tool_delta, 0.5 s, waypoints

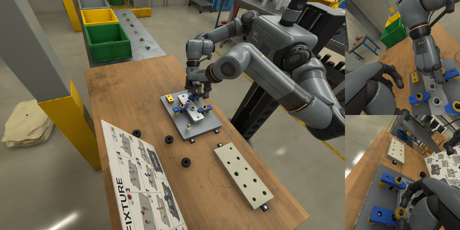R 151 537 610, 0 100 -1, 9 -1 -100, 9, tips 17 28 107, 25 62 109, 6 45 63, -14 43 56. L 127 421 482, -1 100 0, 70 1 -72, 24, tips 17 -18 107, 26 -74 109, 6 -44 75, -13 -40 66. Base. Camera 626, 5 76 64, 100 -7 0

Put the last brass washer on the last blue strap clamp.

R500500513500500500491t501504498i500494498m500500500r500500500 L500500500500500500499t500500500i500500500m500500500r500500499 B500500500
